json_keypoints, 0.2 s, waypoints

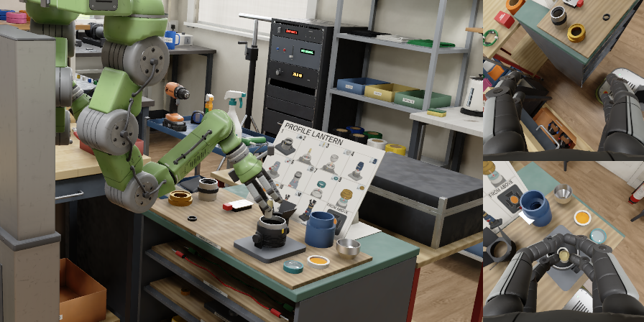R 484 -272 152, 46 -45 -77, -69 -72 1, 0, tips 18 -6 146, 18 7 146, -18 15 146, -18 -13 146. L 339 348 201, 52 -37 -77, -76 -62 -22, 126, tips 18 74 147, 18 -74 147, -18 -74 147, -18 74 147. Base. Camera -718 -1423 744, 65 70 -28, 74 -66 8
{"right": {"points": [428.6, -218.0, 243.5, 491.0, -264.4, 151.5, 477.2, -278.9, 151.7], "thumb": [18.4, -5.8, 146.1], "index": [18.4, 7.2, 145.7], "middle": [-18.4, 15.3, 146.1], "ring": [-18.4, -13.0, 146.3]}, "left": {"points": [277.1, 392.0, 293.3, 284.0, 303.0, 184.9, 394.7, 393.0, 216.5], "thumb": [18.4, 74.0, 146.6], "index": [18.4, -74.1, 146.5], "middle": [-18.4, -74.1, 146.5], "ring": [-18.4, 74.1, 146.5]}, "base": [0.0, 0.0, 0.000]}

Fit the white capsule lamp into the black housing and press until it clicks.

{"right": {"points": [441.4, -213.9, 233.8, 500.3, -270.5, 145.3, 484.5, -283.6, 145.4], "thumb": [18.4, -3.2, 144.9], "index": [18.4, 3.1, 144.9], "middle": [-18.4, 10.0, 145.0], "ring": [-18.4, -8.2, 144.7]}, "left": {"points": [277.2, 392.1, 293.3, 284.0, 303.0, 184.9, 394.7, 393.0, 216.4]}, "base": [-0.1, 0.1, 0.000]}
